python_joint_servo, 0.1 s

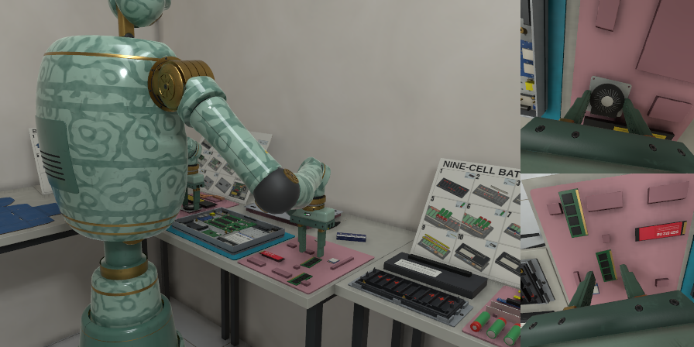R joints 7 52 -21 108 82 -107 55, 352 -369 42, 1 -1 -100, -11 99 -1, 45. L joints 63 47 -95 102 84 -80 85, 398 230 26, 1 0 -100, 0 100 0, 57. Torso joints 398. Base. Camera -538 -1046 506, 70 68 -22, 70 -71 1
right.servo_j([0.129, 0.902, -0.373, 1.890, 1.425, -1.865, 0.962])
right.gripper.move(0.045)
left.servo_j([1.103, 0.814, -1.659, 1.772, 1.474, -1.405, 1.475])
left.gripper.move(0.057)
torso.move(0.398)
base.move(0.000, 0.000, 0.000)

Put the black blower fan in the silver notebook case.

left.servo_j([1.138, 0.828, -1.654, 1.819, 1.513, -1.450, 1.509])
left.gripper.move(0.047)
